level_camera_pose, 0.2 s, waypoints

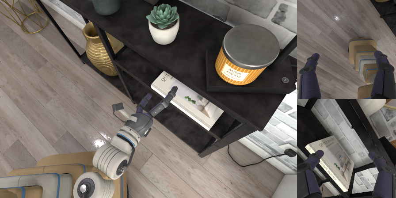R -16 510 227, 51 22 83, 63 -75 -20, 108, tips 0 -63 146, 0 62 147. L -818 240 304, 0 100 -3, 100 0 7, 126, tips 0 75 146, 0 -74 147. Camera 1253, -9 92 38, 100 10 0
R496627307551522583563425480108t500500500i500500500 L296560326500600497600500507126t500500500i500500500

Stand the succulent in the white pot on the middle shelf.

R493617309548519586579448468109t500499500
